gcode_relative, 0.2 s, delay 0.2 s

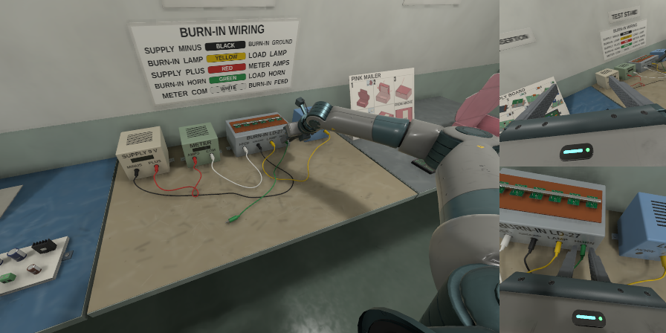R 771 -465 60, 67 -2 -75, -3 -100 0, 29. L 443 519 327, 91 -40 -7, -41 -90 -11, 128. Base. Head -22 40. Camera 133 -32 541, 71 -28 -65, -37 -93 0

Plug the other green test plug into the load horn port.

T1 G91 G1 X-22.6 Y16.3 Z21.0 A0.1 B0.3 C5.1 S28.7
